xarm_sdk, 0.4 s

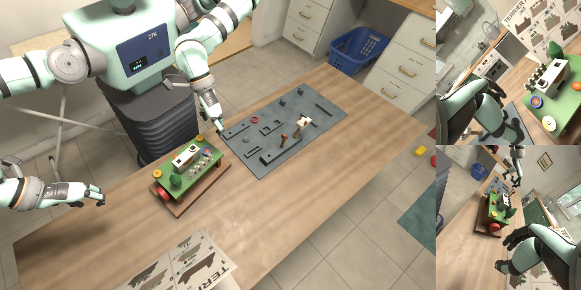R 429 -392 189, 0 0 -100, 53 85 0, 29, tips 12 18 104, 20 60 105, 5 60 105. L 465 -33 190, -2 -1 -100, -99 10 2, 30, tips 13 -11 91, 13 -69 92, 5 -37 63. Base. Camera 767 -285 699, -40 37 -84, 69 73 -1
right.set_servo_cartesian([428.7, -391.8, 189.3, 179.9, -0.2, 148.2])
right.set_gripper_position(309)
right.move_thumb(12.2, 18.2, 104.3)
right.move_index(20.3, 60.3, 105.5)
right.move_middle(5.0, 60.0, 105.3)
left.set_servo_cartesian([464.5, -33.3, 189.6, 179.1, -0.7, -95.8])
left.set_gripper_position(312)
left.move_thumb(12.9, -10.5, 91.1)
left.move_index(13.0, -68.7, 91.6)
left.move_middle(5.1, -36.8, 62.6)
base.move(0.0, 0.0, 0.0)

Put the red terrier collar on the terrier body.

right.set_servo_cartesian([428.5, -392.4, 189.1, 179.9, -0.2, 148.1])
right.move_thumb(12.2, 18.0, 104.3)
right.move_index(20.3, 60.3, 105.4)
left.set_servo_cartesian([459.0, 59.0, 153.1, 179.2, -0.2, -104.0])
left.set_gripper_position(274)
left.move_thumb(12.9, -12.5, 90.8)
left.move_index(13.0, -66.4, 90.6)
left.move_middle(5.1, -35.8, 62.6)
base.move(0.1, -0.1, 0.0)
